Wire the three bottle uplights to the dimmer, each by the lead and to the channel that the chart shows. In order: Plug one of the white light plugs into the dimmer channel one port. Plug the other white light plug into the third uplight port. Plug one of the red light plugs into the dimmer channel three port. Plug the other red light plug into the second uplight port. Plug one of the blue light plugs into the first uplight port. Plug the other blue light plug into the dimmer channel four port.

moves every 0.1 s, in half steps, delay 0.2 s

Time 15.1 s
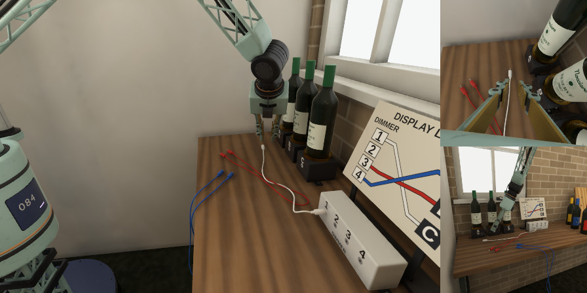C526 R539593460507587549599501483028e450436407

R499524523503488497500
R498516513501494499500
R500508506501498499500
hold
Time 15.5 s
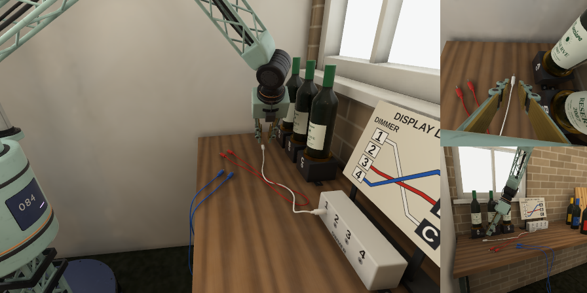C526 R539598466503587550600500494028e453442410

R500500500
hold
hold
hold
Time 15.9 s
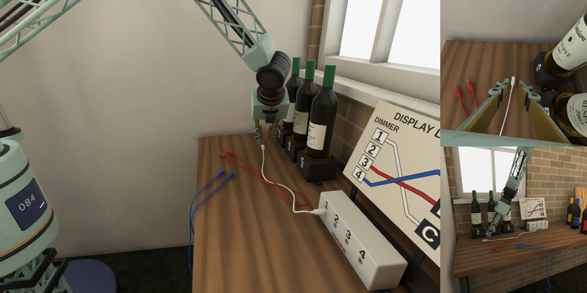C526 R538598466503586550600500494028e453442410

R499510508
R500522516
R502528520
R502526520500502500500
R500526516
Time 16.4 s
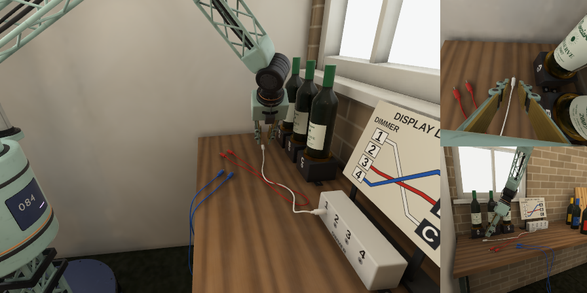C526 R538602469503586550600500494028e455445412

R501526510
R501522504
R500516503
R499508501
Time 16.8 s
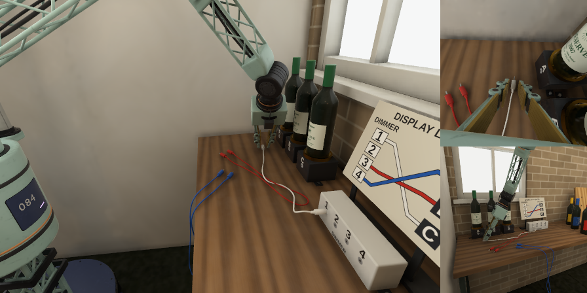C526 R539607472503586550600500493028e456449414

R500504500
hold
hold
hold
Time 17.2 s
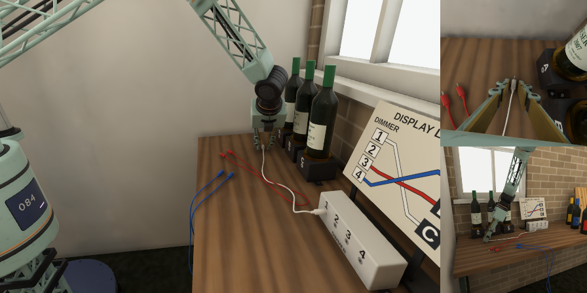C526 R539609472503586550600500493028e457449414

R500500500500500500472
hold
hold
hold
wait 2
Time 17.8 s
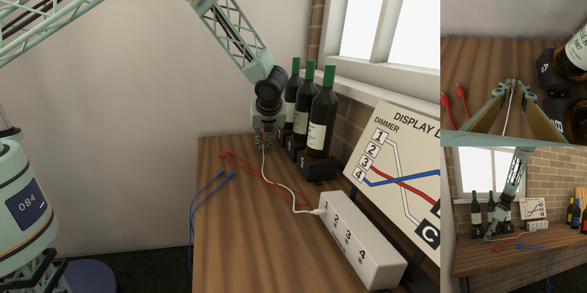C526 R539609472503586550600500493013e457449414

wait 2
R502480496500502500500
R502460490500506500500
R501446480501520504500
R503448470501534507500
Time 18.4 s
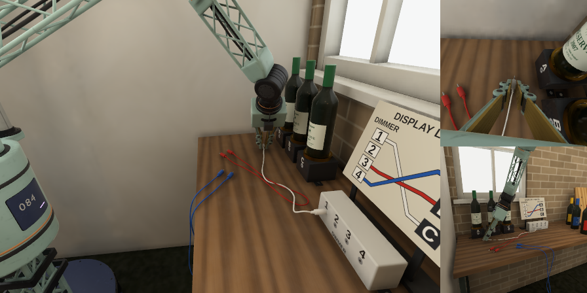C526 R539604471505586551600500491013e455446413

R504452453502544509500
R505458439504550510500
R506472431505552509500
R506482425504550507500
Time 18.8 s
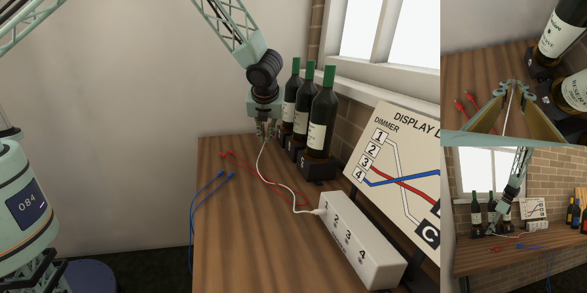C526 R540594461516585550591506460013e449434408

R506490422504550507500
R505498421505552509500
R508502421504552507500
R508506421504552507500
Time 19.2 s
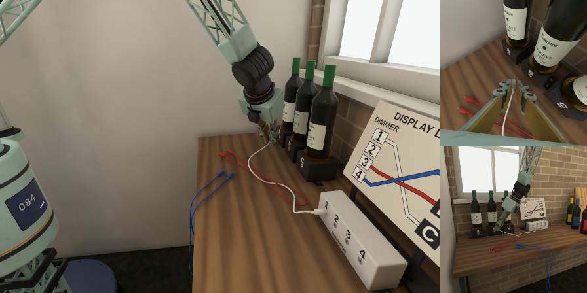C526 R541591445530584545568515428013e445427400

R512512423505552506500
R517518426505552506500
R521522436504548504500
R521524449503542503500
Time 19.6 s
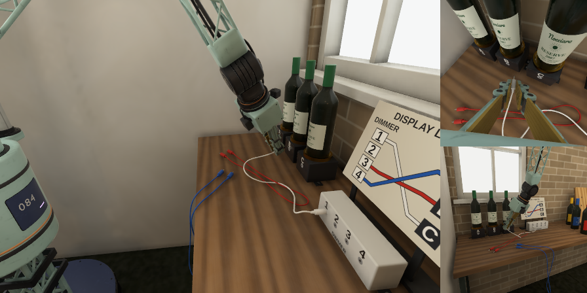C526 R544594428541584536535522409013e444425394

R523524466501532501500
R522524480500524500500
R519518488500514500500
R516512494499506499500
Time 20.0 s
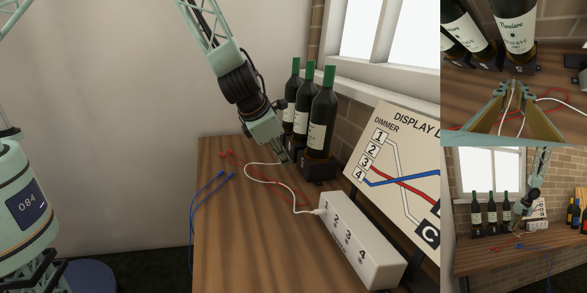C526 R549599419547584528510526404013e446428393

R509506498
hold
hold
hold
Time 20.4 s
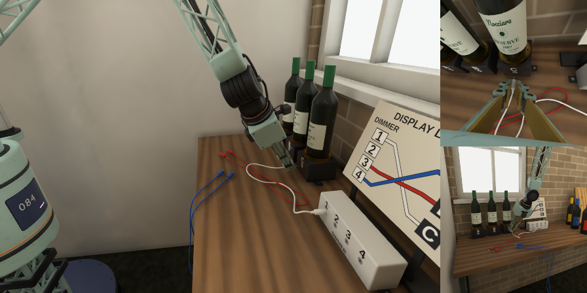C526 R551601418548584526508526404013e448430393

R507500502501500499500
R513498502
R517500501
R517500501
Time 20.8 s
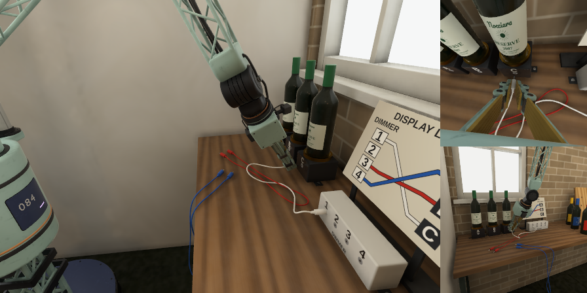C526 R552601418549583526508526404013e448430393

R517500501
R515498502
R518496503
R518496503
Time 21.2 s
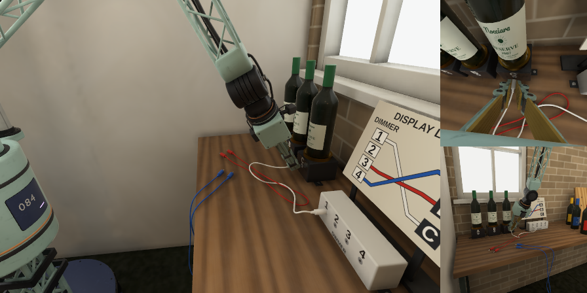C526 R555601418548584526508526404013e449432393

R518496503
R518496503
R518496503
hold
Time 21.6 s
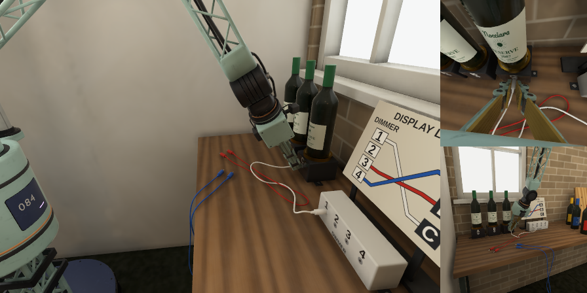C526 R557601419548584526508526404013e450433393

hold
R506498500
R501498501500502497515
hold
